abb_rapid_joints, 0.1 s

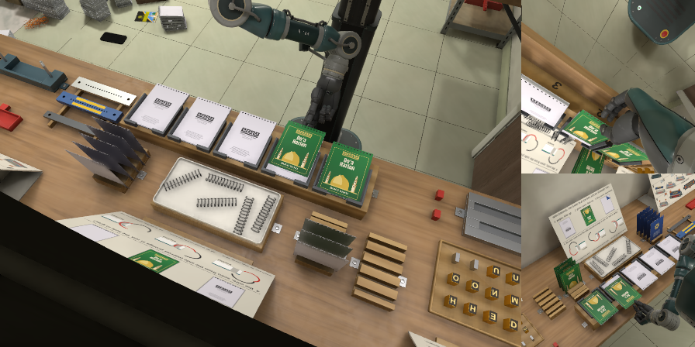R joints 42 20 -122 108 -13 -94 -59, 337 -14 66, 99 -3 -12, -12 -1 -99, 10, tips 15 34 124, 23 59 125, 6 60 125, -10 39 64, -22 39 59. Torso joints 865. Base. Camera 935 83 817, -46 -18 -87, -38 93 1
MoveAbsJ [42.0,19.9,-122.5,107.9,-13.1,-94.4,-58.7], vmax, fine, tool0;
g_MoveTo 10.3;
Set_thumb [14.6,34.4,124.1];
Set_index [23.4,59.5,125.1];
Set_middle [6.4,59.8,125.1];
Set_ring [-10.2,39.4,64.3];
Set_little [-21.7,39.3,59.3];
Set_torso [864.8];
Set_base [0.0,0.0,0.0];

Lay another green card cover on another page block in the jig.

MoveAbsJ [46.6,23.5,-116.6,114.7,3.7,-88.4,-65.5], vmax, fine, tool0;
g_MoveTo 10.0;
Set_thumb [14.5,34.2,124.2];
Set_index [23.4,59.1,125.1];
Set_middle [6.3,59.1,125.1];
Set_ring [-10.2,40.2,65.9];
Set_little [-21.5,38.8,59.6];
Set_torso [863.8];
Set_base [-0.1,0.1,0.0];
